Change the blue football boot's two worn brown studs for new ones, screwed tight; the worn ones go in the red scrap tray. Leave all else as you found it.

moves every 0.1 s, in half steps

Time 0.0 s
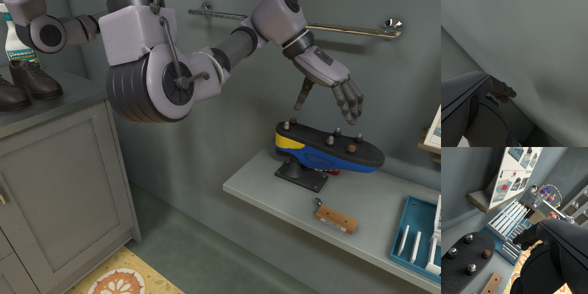C533 R556570391508600503588494452096t515488623i526605624m505606625r484606622l460602603e478537339 L411572546503599510546508412096t515512623i526395624m505394625r484394622l460398603e383541448

hold
R495502495503506493500t500503501i500497501m500496500r500496500l501497501
R485508485509516484500t500507501i499493501m500493500r501493500l501495503
R470516473515526473500t500510501i499490501m500490500r501491500l501493503
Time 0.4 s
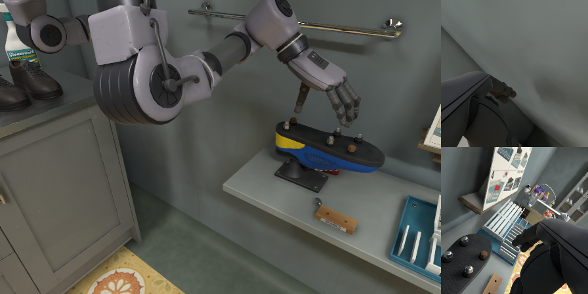C533 R554571389517598506583489445092t515493624i525599626m505601625r484601622l461598605e474537338 L411572546503599510546508412096t515512623i526395624m505394625r484394622l460398603e383541448

R458520463521532463500t500511500i499490500m500490500r501490500l501494503
R444530452516530468500t500510500i499491500m500489500r501490500l501495502
R432542442506524480500t500510500i499490500m500489500r501489500l501494502
R434546443496514499500t500510500i499490500m500489500r501489500l502492502
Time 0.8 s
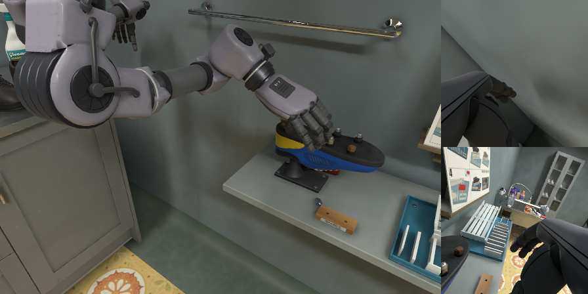C533 R542578378537593509567480428065t515506624i524586626m505587625r486587622l463590608e454534332 L411572546503599510546508412096t515512623i526395624m505394625r484394622l460398603e383541448

R443542450485504519500t500511500i499490500m500490500r501489500l502491501
R458534461483498528500t500511500i499490500m500490500r501490500l502491501
R466528470485496527500t500510500i499490500m500489500r501490500l502491500
R478518482489496518500t500509500i499489500m500489500r501490500l502490500
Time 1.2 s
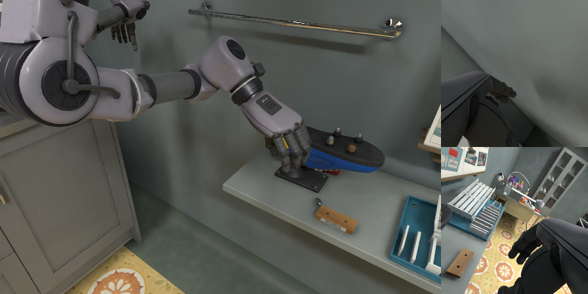C533 R532586369520598498571485431039t515519624i523573626m505573625r487573622l466578609e449531329 L411572546503599510546508412096t515512623i526395624m505394625r484394622l460398603e383541448

R493506493496498509500t500508500i499494500m500495500r500495500l502490500
Rt500503500i500496500m500496500r500496500l501496500
Rt500503500l501496500
R500500500t500502499i500497499
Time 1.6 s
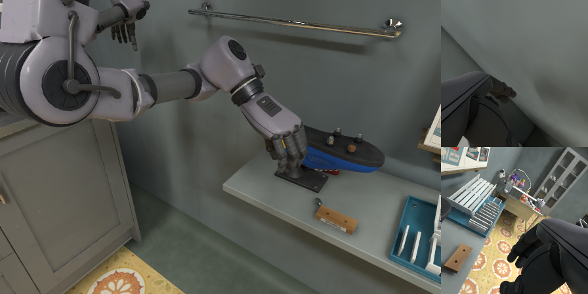C533 R532586369518598497571486432028t515525624i522568626m505568625r487568622l467570609e450531329 L411572546503599510546508412096t515512623i526395624m505394625r484394622l460398603e383541448

Rt500500499i500501500m500498499
Rt500490501i501511502m500489492r500494497l501497499
Rt499477502i502522502m500478475r502478482l503484494
Rt500472501i503531499m500480461r502474465l506471477
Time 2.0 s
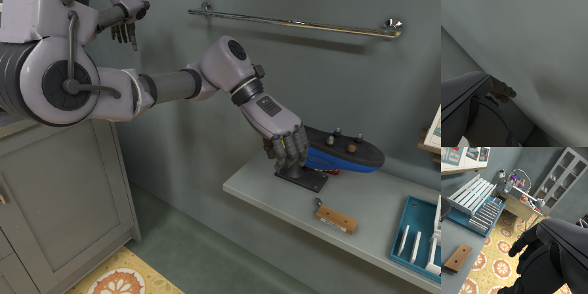C533 R532586369518598497571485432041t515510626i524584628m505549607r489551610l470557605e450531329 L411572546503599510546508412096t515512623i526395624m505394625r484394622l460398603e383541448

Rt500474498m500490466r501481453l505473459
Rt500484497m500499478r500494466l502488460
Rt500491498i501506499m500499490r500500486
Rm500499494r500500495
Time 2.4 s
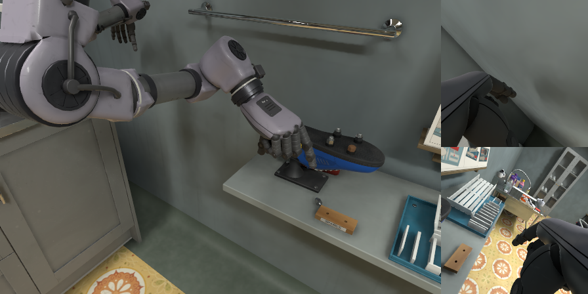C533 R532586369518598497571485432070t515488623i526603625m505543577r489539569l473538561e450531329 L411572546503599510546508412096t515512623i526395624m505394625r484394622l460398603e383541448

Rr500501497l500500498
Rl500500499 B501497503
B506489513
B513477528
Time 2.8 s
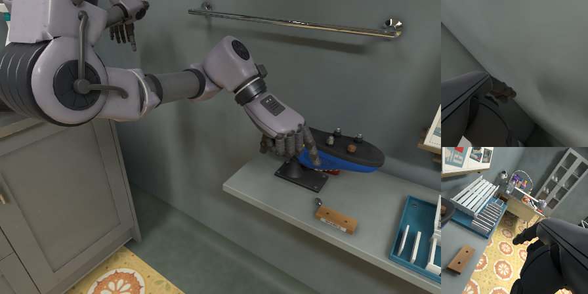C533 R535586371518598498573485433071t515488623i526605625m505543574r489540566l473538560e453531329 L410572545503599510548508413096t515512623i526395624m505394625r484394622l460398603e384541447

B521465543
B527456554
B530452559
B531450562
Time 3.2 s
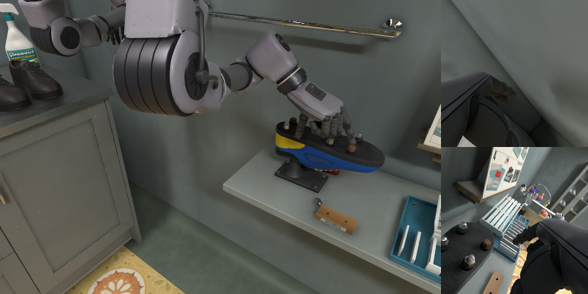C533 R561586390518598501583485446071t515488623i526605625m505543574r489540566l473538560e483531334 L408572541502599511562507422096t515512623i526395624m505394625r484394622l460398603e397541440

B529452559
B526457553
B520467541
B512479527
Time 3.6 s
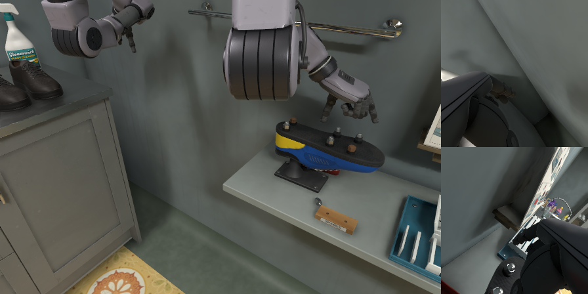C533 R580586410518598503590485459071t515488623i526605625m505543574r489540566l473538560e514531344 L407572537500599511573507432096t515512623i526395624m505394625r484394622l460398603e412541435

B505491512
hold
hold
hold
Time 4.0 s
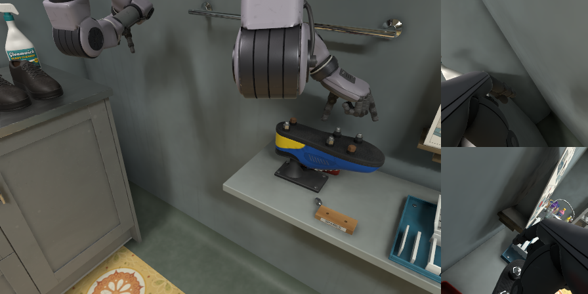C533 R580586411517598504591485460071t515488623i526605625m505543574r489540566l473538560e517531345 L406572536499599511574508433096t515512623i526395624m505394625r484394622l460398603e414541434

hold
hold
hold
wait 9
R500498498504504499500t500508502i499494501
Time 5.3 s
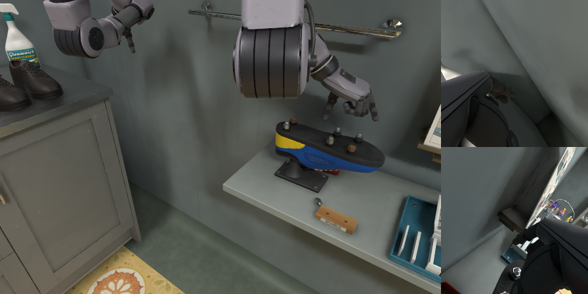C533 R581586411517598504590486460071t515488623i526604625m505543574r489540566l473538560e517531345 L406572536499599511574508433096t515512623i526395624m505394625r484394622l460398603e414541435

R499498494508508498500t500511502i499491501
R498498490510512498500t500513501i499489500
R498498490511514496500t500511500i499490500
R498496490511516496500t500509500i499490500
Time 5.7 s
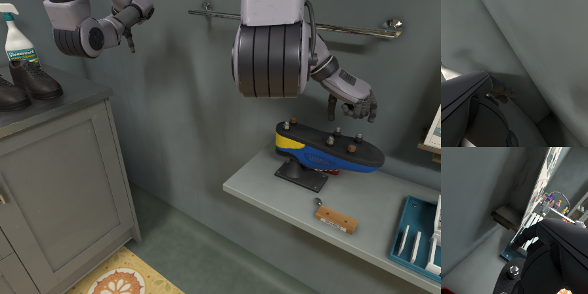C533 R580585410520597510586487451048t515503625i524590626m505543574r489540566l473538560e517530344 L406572536499599511574508433096t515512623i526395624m505394625r484394622l460398603e414541435

R498496488514518497500t500509500i499490500
R497496486516520497500t500510500i499490500
R497496486518524497500t500510500i499490500
R497498484520526496500t500509500i499489500
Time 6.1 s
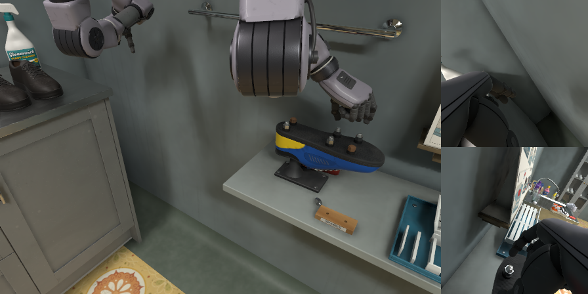C533 R580584407525595519576493435030t515515625i523577626m505543574r489540566l473538560e516528341 L406572536499599511574508433096t515512623i526395624m505394625r484394622l460398603e414541435

R497498482520526496500t500508500i499489500
R496498478518528499500t500507500i500495500
R493498477517530503500t500507500i500495500
R493500473511530506500t501509498i499488497m500500499r500500499l500500499
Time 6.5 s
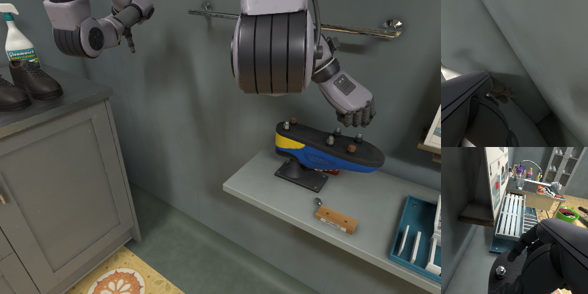C533 R579584403530592525560502420016t515524625i522567626m505543574r489540566l473538560e516526338 L406572536500599511574508433096t515512623i526395624m505394625r484394622l460398603e414541435

R494504469506528511500t500501500i500499500m500501500r500499500
R494506469497522517500t499500500i500501500
R494506471488514521500i500505501
R496506478484506521500l500500501
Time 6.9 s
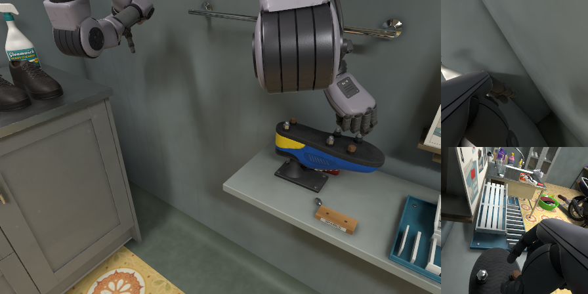C533 R577585396521596518548506412014t515526624i522566625m505544574r489540566l473538559e522525336 L406572536500599511574508433096t515512623i526395624m505394625r484394622l460398603e414541435

R497506482482502522500t500501500
R499508486483498520500
R500510490483496520500
R498510492485496517500
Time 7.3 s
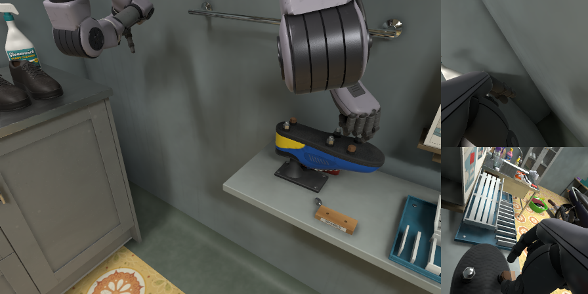C533 R577587392507600506548502413014t515527624i522567625m505544574r489540566l473538560e530525337 L406572536499599511574508433096t515512623i526395624m505394625r484394622l460398603e414541435

R498510492489496514500
R499516494492496510500
R501520496495498507500
R500520500
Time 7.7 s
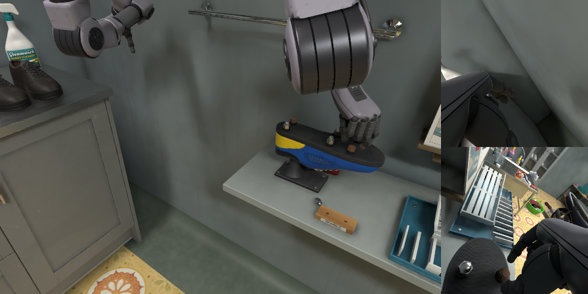C533 R576591391500600500550500414014t515527624i522567625m505544574r489540566l473538560e532526339 L406572536499599511574508433096t515512623i526395624m505394625r484394622l460398603e414541435

R502516500
R500508500
hold
R500500500
hold
Rt500502500i500499500
R498504500t500505500i499496500
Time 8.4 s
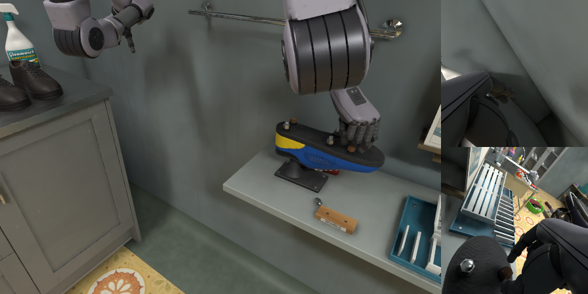C533 R576593391500600501550501413013t515527624i522567625m505544574r489540566l473538560e532526340 L406572536499599511574508433096t515512623i526395624m505394625r484394622l460398603e414541435

R498508500498498498500t500505500
R498508500t500505500i499496500
R500506500t500504500i499496500
Rt500504500i499496500
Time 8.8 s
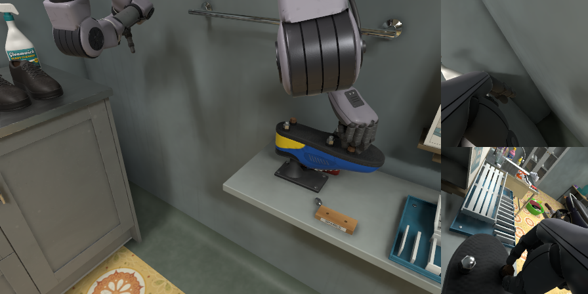C533 R576594391500600500551499414005t515533625i522562625m505544574r489540566l473538560e530527341 L406572536499599511574508433096t515512623i526395624m505394625r484394622l460398603e414541435

R500500498t501500500i499495500
Rt501505499i500496499
Rt502516494i499486494m500499497r500501498l500500498
R500502500500498500500t502522492i498482492m500500497r500500497
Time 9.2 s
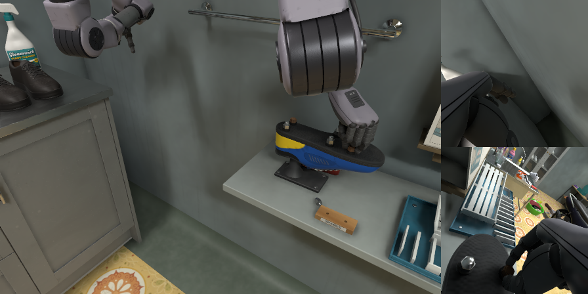C533 R576594391500600500551499414003t515534624i521559625m505544574r489540566l473538559e530527341 L406572536499599511574508433096t515512623i526395624m505394625r484394622l460398603e414541435

R500500500500494500500t501514496i499489496m500500497r500500497l500500497
R500500498500484500500t502512496m500500497r500500497
R500500498500472500500t503512496m500500497r500500497l500500498
R502500498500456500500t503514495i499488495m500500497r500500497l500500498
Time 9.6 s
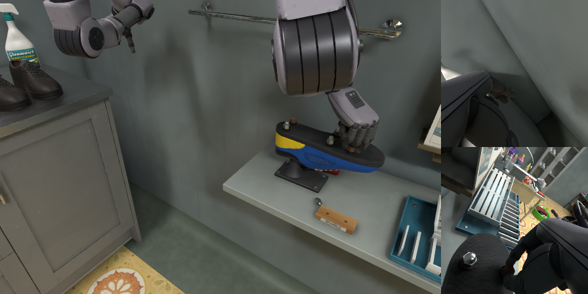C533 R576594391500600500561499421002t515534624i521559625m505544569r489540562l473538556e528526339 L406572536499599511574508433096t515512623i526395624m505394625r484394622l460398603e414541435

R502500498500440500500t502517494i499485493m500500497r500500497l500500498
R502500500500430500500t501520493i498483493m500500497r500501497l500500498
R502500500500430500500t500523491i498480491m500500497r500501497l500501498
R502500500502436500500t500525490i498478490m500500497l500501498
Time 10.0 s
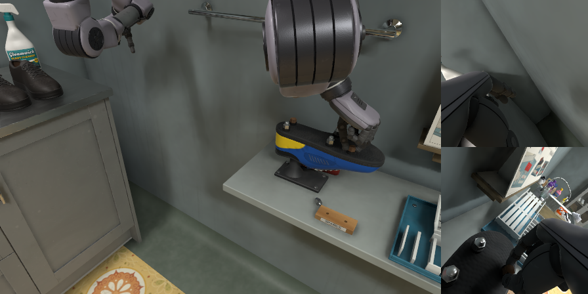C533 R576594391500600499591499458002t516535624i522559625m505544565r488541558l473538554e524519330 L406572536499599511574507433096t515512623i526395624m505394625r484394622l460398603e414541435

R502500500502448500500t502527489i498475488m500501498r500501499l500501498
R500500498500470500500m500501498r500501499l500501498
R500500498t507526489r500501499
Rr500501499l500501499
